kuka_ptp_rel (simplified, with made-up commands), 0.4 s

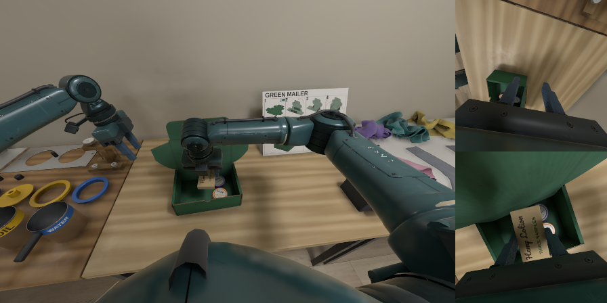R joints 81 15 -89 100 66 -92 -85, 449 -4 125, 25 -6 -97, -18 -98 2, 54. L joints 83 44 -76 83 93 -92 -53, 530 226 192, -1 -19 -98, 100 -2 0, 45. Torso joints 401. Base. Head -10 43. Camera 111 -14 534, 72 -13 -68, -18 -98 0

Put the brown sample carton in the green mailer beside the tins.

R: PTP_REL {A1 -4.81, A2 -7.01, A3 -5.69, A4 -9.76, A5 -5.05, A6 8.93, A7 -6.67}
R: GRIP(49.6)
